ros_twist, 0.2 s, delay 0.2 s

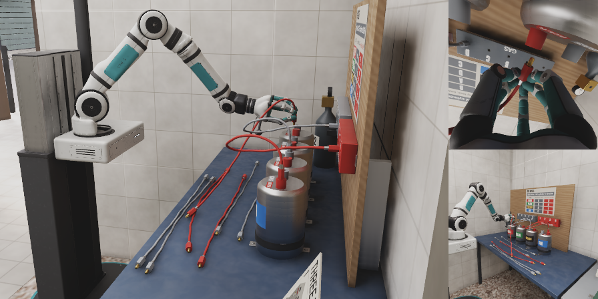R 764 238 284, 99 -1 -12, 8 81 58, 10, tips 0 -19 147, 13 4 144, 2 6 140, -7 11 144, -12 -9 144. Base. Camera 867 -1380 635, -21 93 -29, 97 23 0

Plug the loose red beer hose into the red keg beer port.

twist: {linear: {x: 0.004, y: 0.001, z: 0.001}, angular: {x: 0.00, y: 0.00, z: 0.00}}
gripper: {position: 0.007}
thumb: {thumb_x: 0.000, thumb_y: 0.000, thumb_z: 0.000}
index: {index_x: 0.000, index_y: 0.000, index_z: 0.000}
middle: {middle_x: 0.000, middle_y: 0.000, middle_z: 0.000}
ring: {ring_x: 0.000, ring_y: 0.000, ring_z: 0.000}
little: {little_x: 0.000, little_y: 0.000, little_z: 0.000}
cmd_vel: {linear: {x: 0.000, y: 0.000}, angular: {z: 0.00}}
